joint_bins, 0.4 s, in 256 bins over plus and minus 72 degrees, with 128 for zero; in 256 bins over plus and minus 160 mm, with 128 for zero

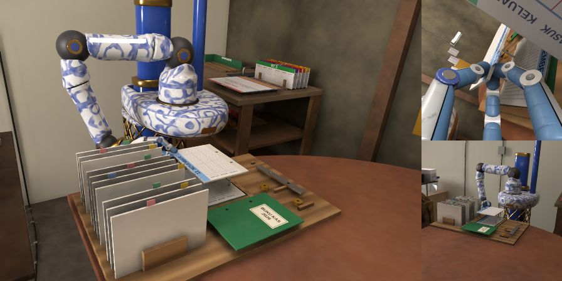R joints 96 80 8 118 51 78 -8, 280 -123 99, 80 59 10, 7 7 -100, 0, tips 0 -10 147, 6 4 145, -4 4 145. Torso joints 549. Base. Camera 1072 -516 524, -77 51 -39, 53 84 6

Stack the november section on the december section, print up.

128 131 128 126 128 128 128 50 128 128 128 128 128 128 128 128 128 128 128 128 128
